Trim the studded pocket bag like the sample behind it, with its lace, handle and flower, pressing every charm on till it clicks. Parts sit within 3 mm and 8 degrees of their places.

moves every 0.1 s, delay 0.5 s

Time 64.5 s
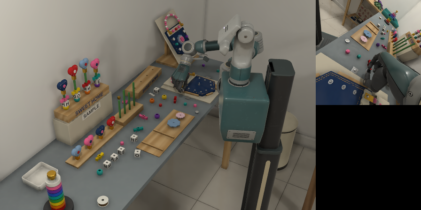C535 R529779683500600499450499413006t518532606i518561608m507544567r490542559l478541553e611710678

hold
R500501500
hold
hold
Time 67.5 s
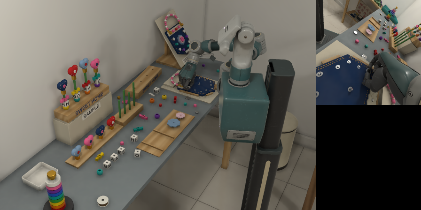C535 R537784694499600500447500415006t519532606i518562608m507544566r490542558l478541553e614711676

Rm500500504r500498503l501499503
R500498499t500502501i500497500m500500503r500499504l500500503
R500493499t500505501i500495500r500500503
R500489500i500495500
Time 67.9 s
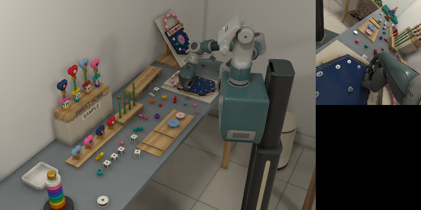C535 R537784694500600500447500415011t518528606i518565608m507544567r490542560l478540554e614711676

R499491500t500503500i501495500
R499497499t500502500i501496500
Ri500497500
R500502499t500502500
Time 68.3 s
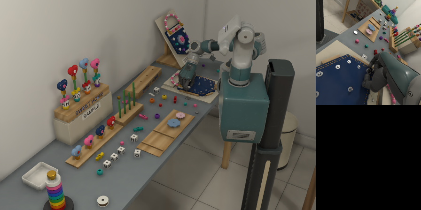C535 R537784694500600500447500415010t518528606i518565608m507543573r490540564l479539558e614711676

R500503499t500503500
R500505499t500501499i501497499
R500508499t500505497i501494497m500500498r500500498l501500498
R500511499t500499499i500499499m499500500r499500500l501500500
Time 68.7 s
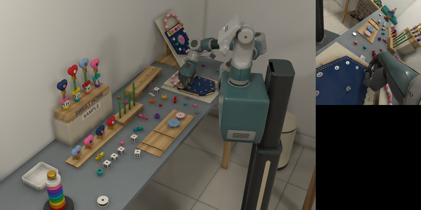C535 R537781694500600500447500415002t518533607i519558608m507543574r490540566l478539559e614710676

R501513499t500502499i500499500m500500499r500500499
R501515500t501502500i500499501m500500497r500500497l500500498
Rt501504500i500497501
Rt501505500i500497501m500500497r500500497
